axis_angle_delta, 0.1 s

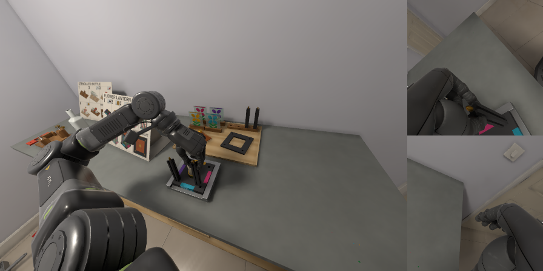R 417 -127 402, 0 0 -100, 100 0 0, 96, tips 15 -12 123, 21 106 124, 4 106 125, -13 107 122, -28 104 102. L 295 303 158, 0 1 -100, -37 93 0, 4, tips 15 -33 124, 16 -59 126, 7 -45 63, -10 -42 56, -22 -42 51. Base. Head 44 31. Camera 142 64 493, 52 59 -62, 69 -72 -12

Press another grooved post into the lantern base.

right position: 0.0 0.0 0.0; thumb: 0.0 0.0 0.0
left position: 0.0 0.0 0.0; rotation: -0.41 0.68 0.61 0.1; gripper: 0.0; thumb: 0.2 -2.0 -0.8; index: 0.4 2.0 -0.8; middle: 0.0 0.0 0.0; ring: 0.0 0.1 0.1; little: 0.0 0.0 0.0
base: 0.0 0.0 0.0
